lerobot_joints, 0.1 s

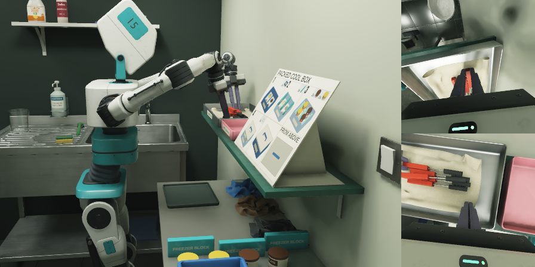R joints 122 25 -99 88 -74 84 -119, 527 -82 356, 29 8 -95, 3 -100 -8, 2. L joints 110 22 -94 46 -64 91 -65, 628 152 347, 12 -34 -93, 99 0 12, 15. Torso joints 401. Base. Camera 178 -1683 673, 14 96 -24, 99 -14 1
{"right_j1.pos": 122.4, "right_j2.pos": 25.4, "right_j3.pos": -98.9, "right_j4.pos": 87.6, "right_j5.pos": -73.7, "right_j6.pos": 84.3, "right_j7.pos": -119.3, "right_grip.pos": 1, "left_j1.pos": 109.9, "left_j2.pos": 22.5, "left_j3.pos": -93.9, "left_j4.pos": 46.0, "left_j5.pos": -63.8, "left_j6.pos": 90.6, "left_j7.pos": -65.0, "left_grip.pos": 12, "t1.pos": 401.3, "forward.pos": 0.0, "left.pos": 0.0, "turn_left.pos": 0.0}

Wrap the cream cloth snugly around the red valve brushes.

{"right_j1.pos": 122.4, "right_j2.pos": 25.4, "right_j3.pos": -98.9, "right_j4.pos": 87.6, "right_j5.pos": -73.7, "right_j6.pos": 84.3, "right_j7.pos": -119.3, "right_grip.pos": 0, "left_j1.pos": 110.2, "left_j2.pos": 20.9, "left_j3.pos": -93.8, "left_j4.pos": 42.6, "left_j5.pos": -63.4, "left_j6.pos": 92.5, "left_j7.pos": -66.1, "left_grip.pos": 8, "t1.pos": 401.3, "forward.pos": -0.1, "left.pos": 0.0, "turn_left.pos": 0.0}
